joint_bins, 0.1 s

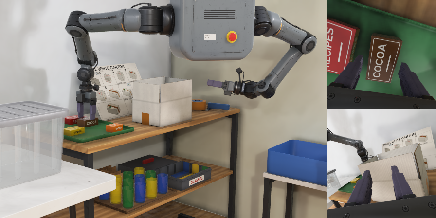R joints 52 71 -121 113 52 32 -114, 375 -187 212, 51 85 14, 85 -49 -16, 40. L joints 89 49 -126 79 -54 6 -116, 503 415 51, 0 0 -100, -84 -54 0, 72. Torso joints 562. Base. Camera -1909 893 551, 92 -34 -19, -34 -94 1

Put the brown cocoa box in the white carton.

128 128 128 128 128 128 128 109 126 127 128 125 130 128 127 136 128 128 128 128
